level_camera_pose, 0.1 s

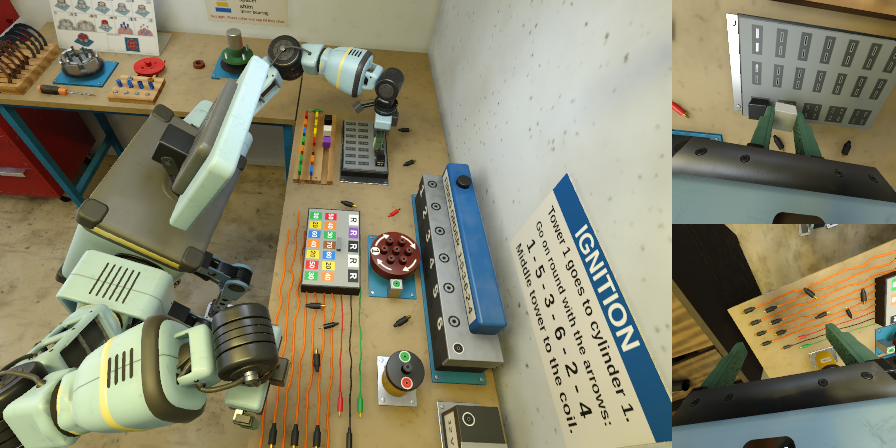R -80 644 138, 0 100 0, 17 0 99, 110. L 189 812 923, 0 100 0, 14 0 99, 27. Base. Camera 912, 5 81 58, 100 -6 0
R480661284500600500517500599110 L547703481500600500514500599027 B500500500

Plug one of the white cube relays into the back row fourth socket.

L550708482501600500503500600000
